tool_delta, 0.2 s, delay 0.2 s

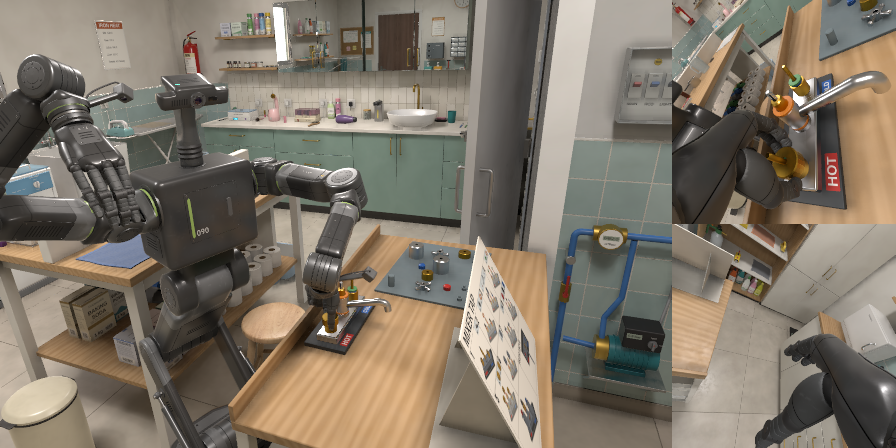R -367 239 697, 0 100 0, 72 0 -69, 96, tips 15 -12 123, 21 106 124, 4 106 125, -13 107 122, -28 104 102. L -39 632 957, 0 100 5, 7 5 -100, 39, tips 16 -19 124, 24 -73 125, 6 -73 126, -10 -43 56, -22 -42 51. Base. Camera 703, -1 37 93, 100 4 0

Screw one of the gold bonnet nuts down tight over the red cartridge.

R500500500 L501500501499498447512t499505500i500494500m500494500r500504506l501502505 B500500500
